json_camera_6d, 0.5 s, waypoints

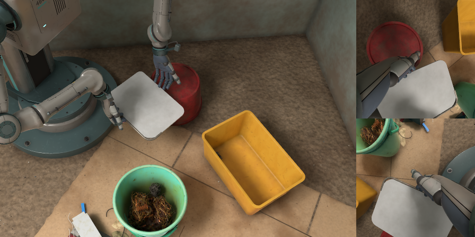R -190 -29 1520, 79 8 61, -43 78 46, 0, tips 65 95 79, 23 88 110, 5 96 116, -14 87 111, -33 77 96. L -68 -130 1589, -25 97 -3, -36 -12 -92, 0, tips 65 -95 80, 24 -89 110, 4 -95 116, -14 -87 111, -33 -77 96. Camera 1516, 5 -54 -84
{"right": {"position": [-0.190, -0.029, 1.520], "rotation": [0.441, 0.625, -0.644, -0.433, 0.777, 0.457], "gripper": 0.000, "thumb": [0.065, 0.095, 0.079], "index": [0.023, 0.088, 0.110], "middle": [0.005, 0.096, 0.116], "ring": [-0.014, 0.087, 0.111], "little": [-0.033, 0.077, 0.096]}, "left": {"position": [-0.068, -0.130, 1.589], "rotation": [0.897, 0.221, -0.382, -0.363, -0.123, -0.924], "gripper": 0.000, "thumb": [0.065, -0.095, 0.080], "index": [0.024, -0.089, 0.110], "middle": [0.004, -0.095, 0.116], "ring": [-0.014, -0.087, 0.111], "little": [-0.033, -0.077, 0.096]}}

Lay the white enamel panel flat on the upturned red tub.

{"right": {"position": [-0.117, -0.112, 1.562], "rotation": [0.458, 0.621, -0.636, -0.380, 0.783, 0.492], "gripper": 0.000, "thumb": [0.065, 0.096, 0.079], "index": [0.023, 0.089, 0.110], "middle": [0.003, 0.065, 0.111], "ring": [-0.014, 0.087, 0.111], "little": [-0.033, 0.077, 0.097]}, "left": {"position": [-0.019, -0.195, 1.625], "rotation": [0.914, 0.207, -0.350, -0.322, -0.159, -0.933], "gripper": 0.000, "thumb": [0.065, -0.095, 0.080], "index": [0.024, -0.089, 0.110], "middle": [0.003, -0.065, 0.111], "ring": [-0.014, -0.087, 0.111], "little": [-0.033, -0.077, 0.097]}}
